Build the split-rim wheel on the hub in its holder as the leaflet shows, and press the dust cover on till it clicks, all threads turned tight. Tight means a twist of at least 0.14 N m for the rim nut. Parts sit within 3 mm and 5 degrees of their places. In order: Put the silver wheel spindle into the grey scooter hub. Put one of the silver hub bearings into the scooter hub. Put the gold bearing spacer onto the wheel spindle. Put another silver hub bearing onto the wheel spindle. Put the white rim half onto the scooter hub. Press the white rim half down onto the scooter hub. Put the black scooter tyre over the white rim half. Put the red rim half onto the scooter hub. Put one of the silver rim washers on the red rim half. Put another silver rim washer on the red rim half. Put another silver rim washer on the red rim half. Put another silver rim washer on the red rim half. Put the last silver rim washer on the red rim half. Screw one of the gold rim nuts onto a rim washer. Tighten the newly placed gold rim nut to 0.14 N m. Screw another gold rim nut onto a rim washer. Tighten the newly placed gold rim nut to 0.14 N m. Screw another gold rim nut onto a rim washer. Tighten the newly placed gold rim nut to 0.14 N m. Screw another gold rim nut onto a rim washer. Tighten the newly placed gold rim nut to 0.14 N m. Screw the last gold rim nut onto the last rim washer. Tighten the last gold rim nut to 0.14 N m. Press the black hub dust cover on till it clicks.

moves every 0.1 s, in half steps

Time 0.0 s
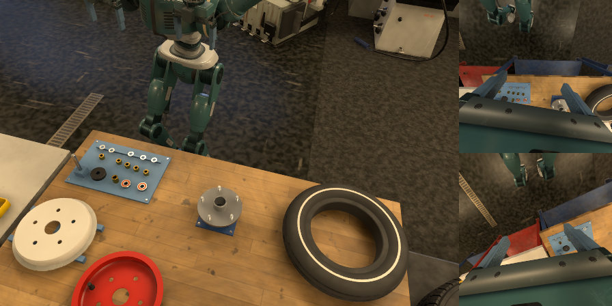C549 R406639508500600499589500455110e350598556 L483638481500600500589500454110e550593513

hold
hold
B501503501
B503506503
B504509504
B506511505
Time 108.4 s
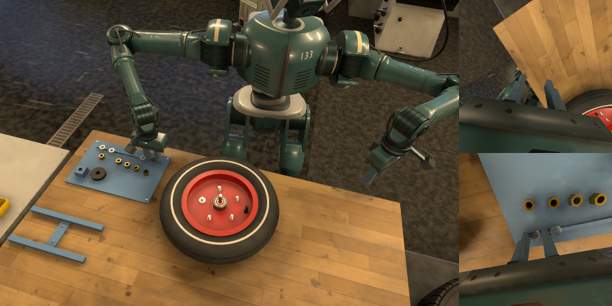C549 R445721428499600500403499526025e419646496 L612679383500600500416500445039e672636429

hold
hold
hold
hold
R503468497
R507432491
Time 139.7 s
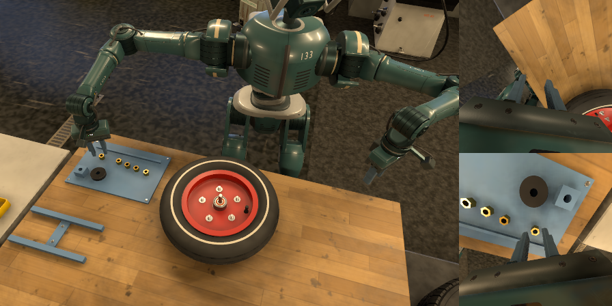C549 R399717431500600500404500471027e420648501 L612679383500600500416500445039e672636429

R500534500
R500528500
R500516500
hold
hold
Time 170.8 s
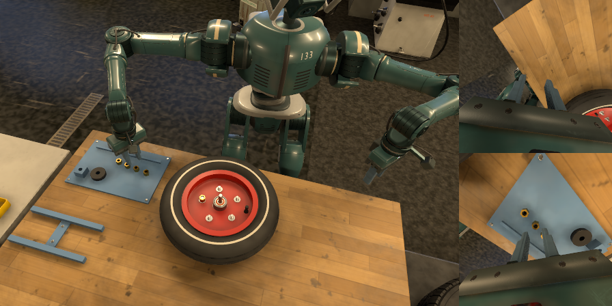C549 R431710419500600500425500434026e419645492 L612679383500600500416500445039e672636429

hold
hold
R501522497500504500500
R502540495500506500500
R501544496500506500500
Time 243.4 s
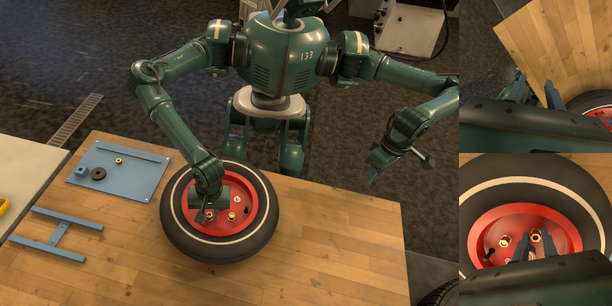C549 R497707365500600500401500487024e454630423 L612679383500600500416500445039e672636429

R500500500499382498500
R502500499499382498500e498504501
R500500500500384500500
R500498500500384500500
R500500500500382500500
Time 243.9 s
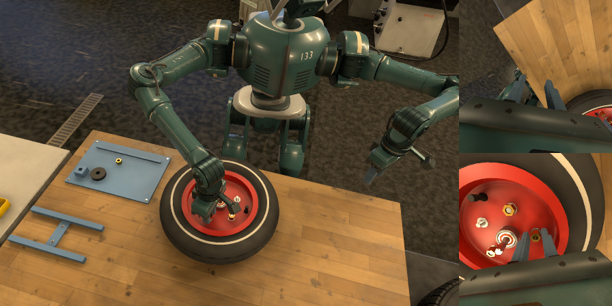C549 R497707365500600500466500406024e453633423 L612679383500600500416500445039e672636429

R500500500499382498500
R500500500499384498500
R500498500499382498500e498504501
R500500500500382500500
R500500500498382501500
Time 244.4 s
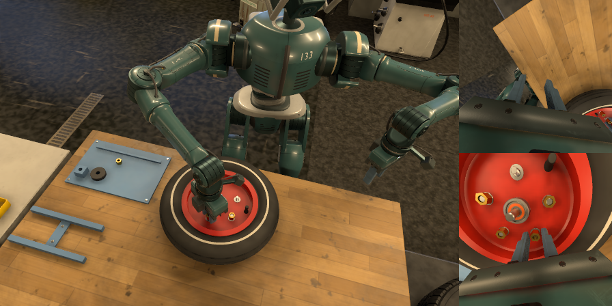C549 R497707365500600500568500427024e452635423 L612679383500600500416500445039e672636429

R500500500500382500500
R500498500500384500500e500500500
R500500500499384498500
R500500500499398498489
R500500500500480500500
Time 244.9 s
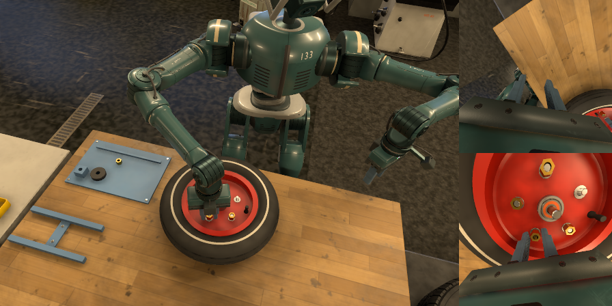C549 R497707365500600500599500512024e451637423 L612679383500600500416500445039e672636429

R502500499501568502500
R500500500501610502500
R500500500500618500500e504486499
R500500500500616500500
R502500499500618500500
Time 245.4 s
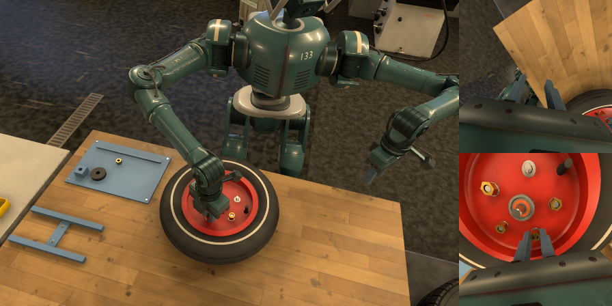C549 R497707365500600500564500424018e452635423 L612679383500600500416500445039e672636429

R502500499500616500500
R502500499500616500493
R502500499500616500504
R502500499500618500500e504490499
R502500499500618500500
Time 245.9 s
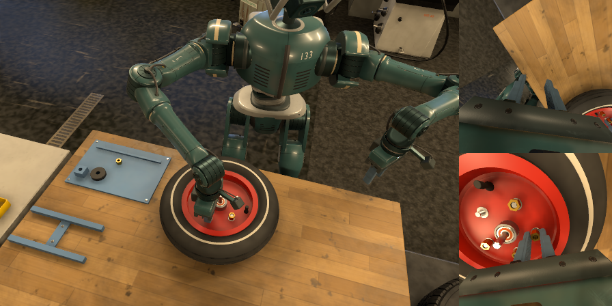C549 R497707365500600500462500407018e452633423 L612679383500600500416500445039e672636429

R502500499500618500500
R502500499502618499500
R502500499502616499500e508486497
R502500499500616500500
R502500499501618502500
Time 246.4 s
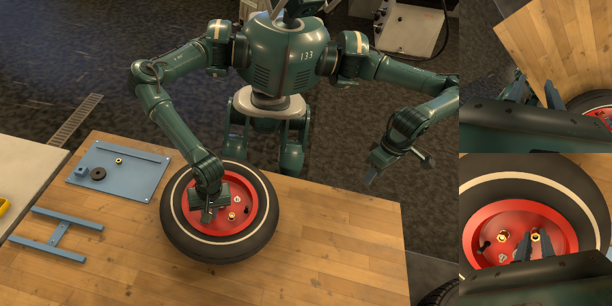C549 R497707365500600500400500491018e453630423 L612679383500600500416500445039e672636429

R502500499502616499500
R500500500500616500500
R500500500501616502500
R500500500501618502500e509486497
R500500500500618500500
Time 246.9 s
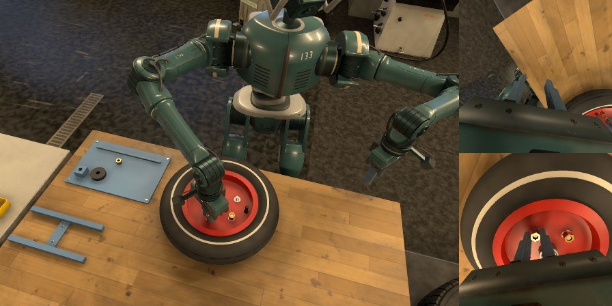C549 R497707365500600500446500584018e455628423 L612679383500600500416500445039e672636429

R500500500500618500500
R500500500503618501500e512482498
R500500500503610501500
R500500500500568500500
R500500500500526500500
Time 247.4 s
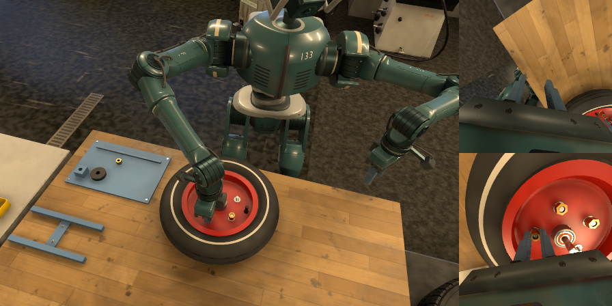C549 R497707365500600500527500596018e457624422 L612679383500600500416500445039e672636429

hold
hold
R500500500500450500510
R500500500500402500506
R500500500500386500500
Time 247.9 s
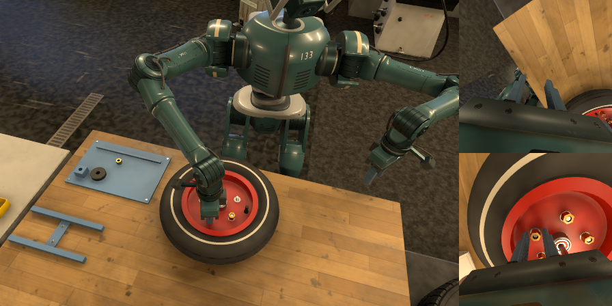C549 R497707365500600500493500600026e456626422 L612679383500600500416500445039e672636429

R500500500500382500500
R500500500499384498500
R500500500499384498500e494508502
R499500498499382498500
R500500500498382501500
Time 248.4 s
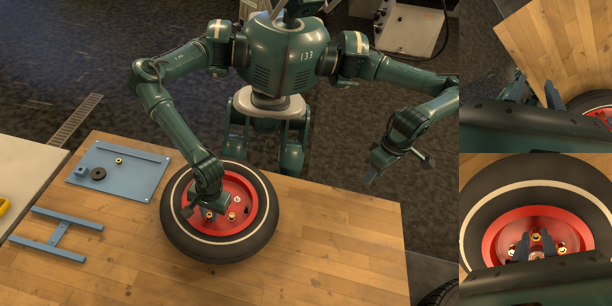C549 R497707365500600500404500530024e454629423 L612679383500600500416500445039e672636429

R500502500498382501500
R500500500500384500500
R500500500499384498500e496506501
R500500500499384498500
R500498500500382500500
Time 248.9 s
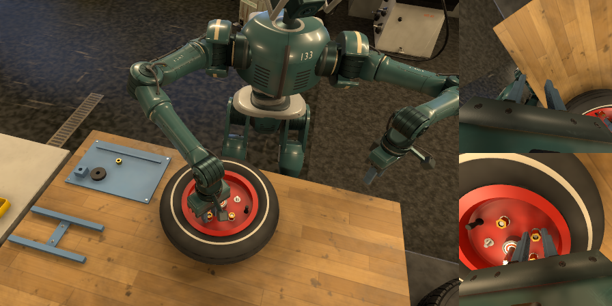C549 R497707365500600500429500430024e453632423 L612679383500600500416500445039e672636429

R500500500500382500500
R500500500499382498500
R500500500499384498500e498504501
R500500500500382500500
R500500500498384501500
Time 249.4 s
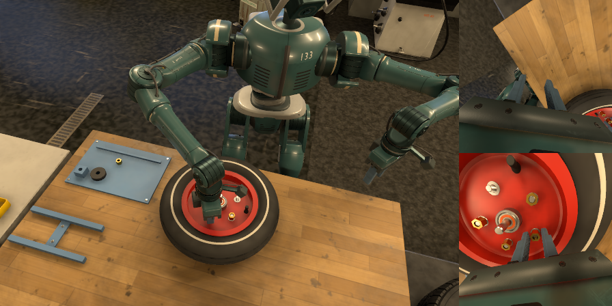C549 R497707365500600500531500405024e452634423 L612679383500600500416500445039e672636429

R500500500499384498500
R500500500500384500500
R500500500500384500500e500502500
R500500500500384500500
R500500500499384498500
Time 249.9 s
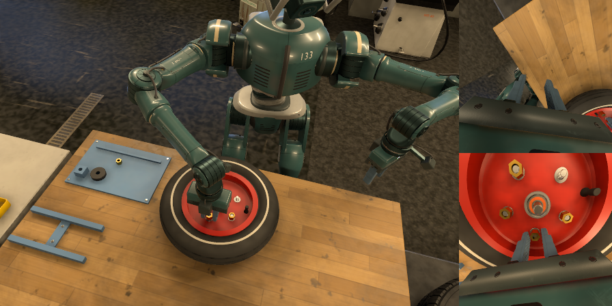C549 R497707365500600500598500483024e452636423 L612679383500600500416500445039e672636429

R500502500500400500489
R500502500500478500500
R500500500500566500500e502492499
R500500500500610500500
R500500500500616500500
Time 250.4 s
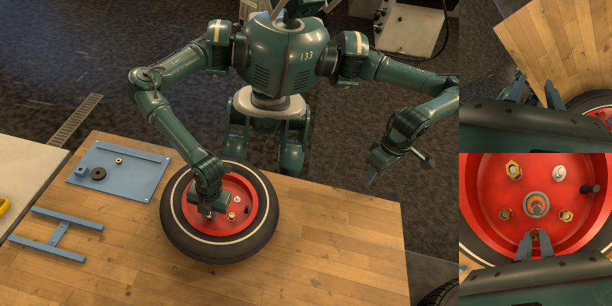C549 R497707365500600500591500459016e452636423 L612679383500600500416500445039e672636429

R500500500500618500496
R502500499501618502500
R502500499503616501500e506488498
R502500499500618500500
R502500499500618500500
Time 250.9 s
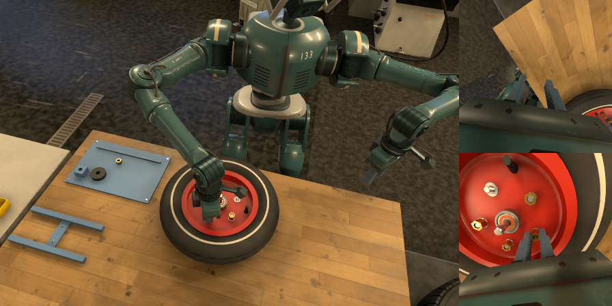C549 R497707365500600500505500400016e452634423 L612679383500600500416500445039e672636429

R502500499500618500500
R502500499500618500500e504490499
R502500499500616500500
R502500499500616500500
R502500499500616500500
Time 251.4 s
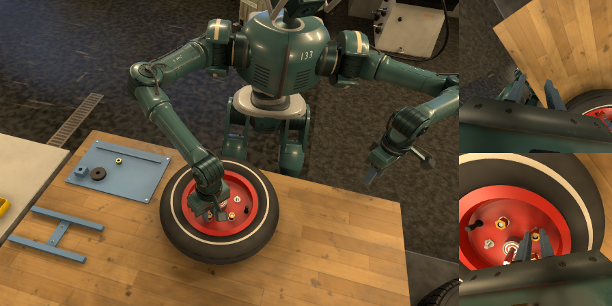C549 R497707365500600500420500440016e453632423 L612679383500600500416500445039e672636429

R502500499502618499500e508486497
R502500499502618499500
R502500499501616502500
R499500498501616502500
R500500500500616500500
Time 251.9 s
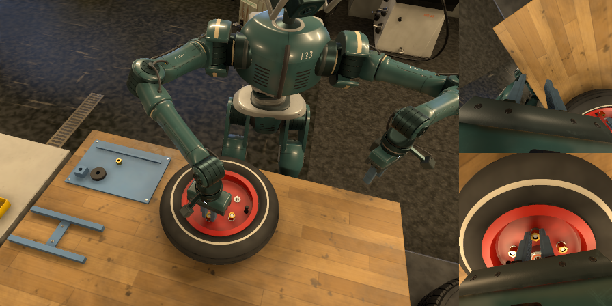C549 R497707365500600500410500544016e454629423 L612679383500600500416500445039e672636429

R500500500500618500500
R500500500502618499500e509486497
R500500500503616501500
R500500500503618501500
R500500500501610502500
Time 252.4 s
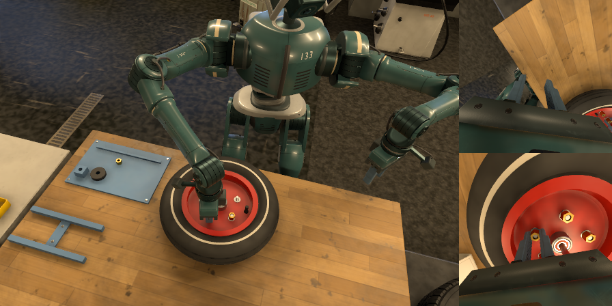C549 R497707365500600500498500600016e456626422 L612679383500600500416500445039e672636429

R500500500500568500500
hold
hold
hold
R500500500500452500510
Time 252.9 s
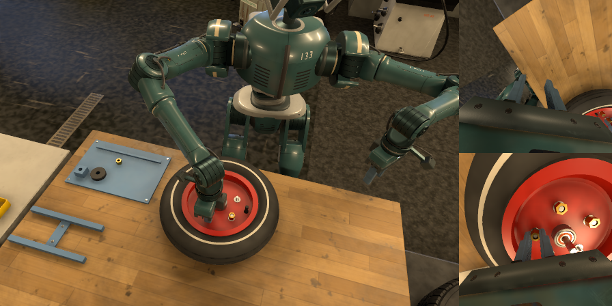C549 R497707365500600500528500596016e456625422 L612679383500600500416500445039e672636429

R500500500500404500508
R500500500500384500500e496512499
R500500500500382500500
R500500500499382498500
R500500500499382498500
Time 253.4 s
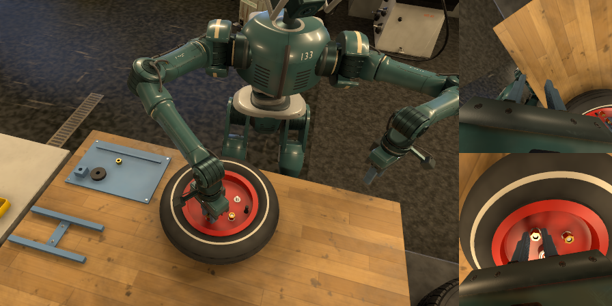C549 R497707365500600500426500567024e454629423 L612679383500600500416500445039e672636429

R500500500500382500500e496508501
R500502500500384500500
R499500498497384499500
R497500499497382499500
R500500500500382500500e498506501
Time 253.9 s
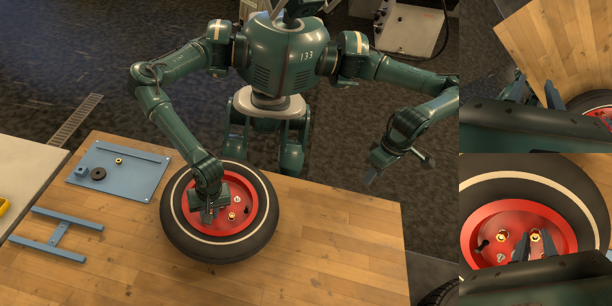C549 R497707365500600500406500465024e453632423 L612679383500600500416500445039e672636429

R503500501500382500500
R502500499499384498500
R500500500499384498500
R498500501500382500500e498504501
R500500500500382500500
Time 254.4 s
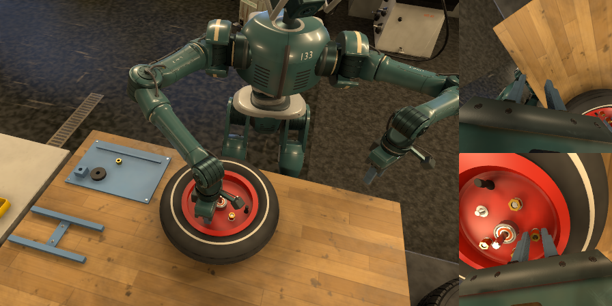C549 R497707365500600500487500401024e452634423 L612679383500600500416500445039e672636429

R500500500500382500500
R500500500499384498500
R500500500499384498500
R500500500498384501500e500500500
R500500500498384501500
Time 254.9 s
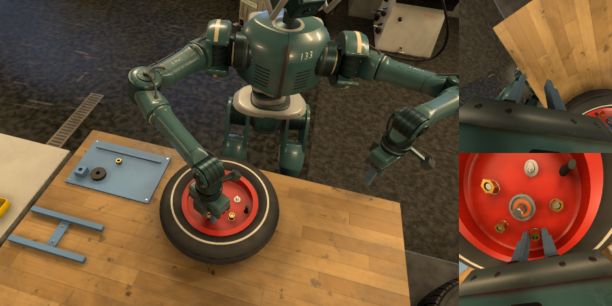C549 R497707365500600500582500442024e452636423 L612679383500600500416500445039e672636429

R500500500500382500500
R500500500500382500500
R500500500500398500489
R500500500500480500500
R500500500500566500500e502492499
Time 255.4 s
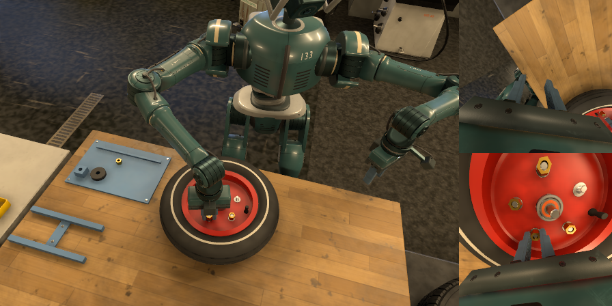C549 R497707365500600500600500499018e451638423 L612679383500600500416500445039e672636429

R500500500500608500500
R500500500502616499500
R500500500502616499494
R500500500501618502500e504490499
R502500499501618502500
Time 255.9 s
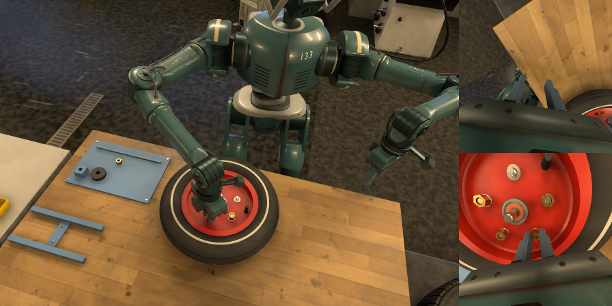C549 R497707365500600500547500412016e452635423 L612679383500600500416500445039e672636429

R502502499500616500500
R502502499500618500500
R502502499500618500500e504490499
R502502499500618500500
R502502499500616500500
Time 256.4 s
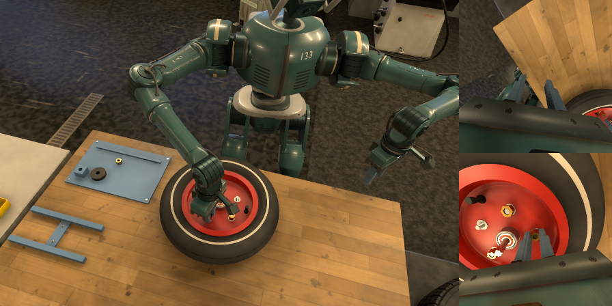C549 R497707365500600500452500412016e452633423 L612679383500600500416500445039e672636429

R502502499501616502500
R502502499503618501500e508488497
R502502499502614499500
R502502499500616500500
R501502497500616500500
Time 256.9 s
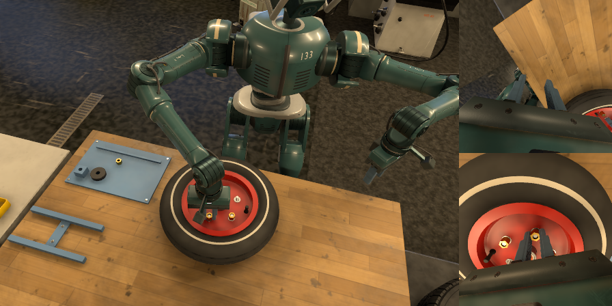C549 R497707365500600500401500512016e453631423 L612679383500600500416500445039e672636429

R501502497500620500500e506484500
R499502498500618500500
R499502498501616502500
R500502500503618501500
R500502500500616500500
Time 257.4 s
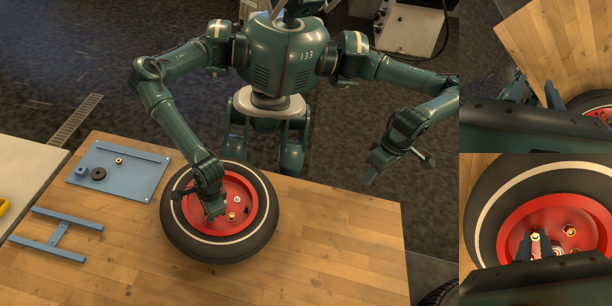C549 R497707365500600500465500594016e455628422 L612679383500600500416500445039e672636429

R500502500501618502500
R500502500503608501500
R500502500502568499500
R500502500500526500500
hold
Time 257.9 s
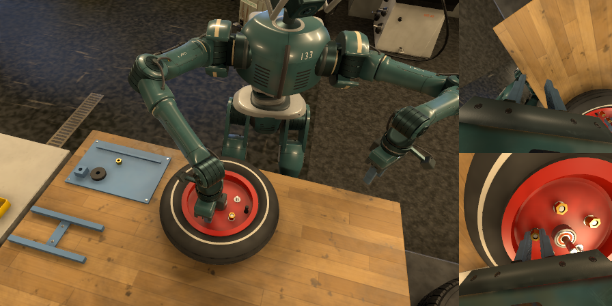C549 R497707365500600500528500596016e456626422 L612679383500600500416500445039e672636429

hold
R500502500500452500510e500500500
R500502500500402500508
R500500500500382500500
R499498498499382498500
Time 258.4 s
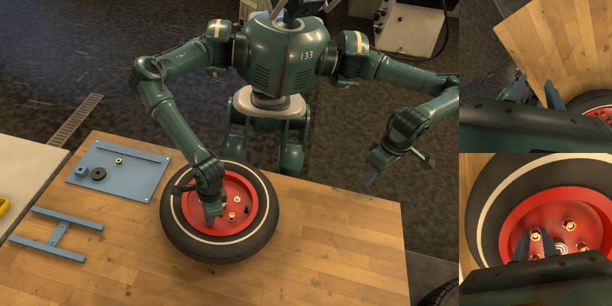C549 R497708365500600500472500596024e455627422 L612679383500600500416500445039e672636429

R499500498499382498500
R500500500498384501500
R500500500498384501500e496506501
R500500500499382498500
R500500500499384498500
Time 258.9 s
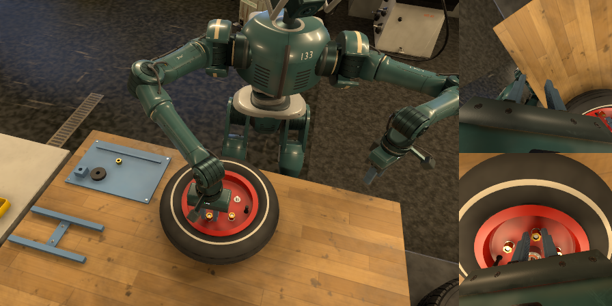C549 R497707365500600500400500508024e454630423 L612679383500600500416500445039e672636429

R498500501500382500500
R500500500500384500500
R500500500500384500500e500502500
R500500500499384498500
R502500499499382498500
